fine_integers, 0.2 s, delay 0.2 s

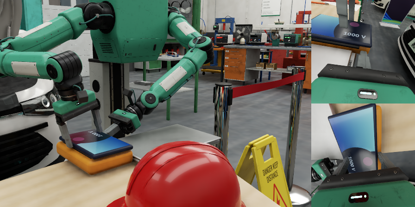R 467 -543 820, 1 24 -97, -5 -97 -24, 91. L 408 -437 774, -6 -90 -43, -100 7 0, 0. Camera 1227 -1020 1109, -69 69 -22, 71 70 0
46733,-54345,82032,-28946,749,7,9114,40813,-43653,77441,14689,-15675,9283,0

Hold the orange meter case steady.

46910,-53784,83400,-28454,1190,-123,8989,40787,-43709,77477,14682,-15674,9293,45
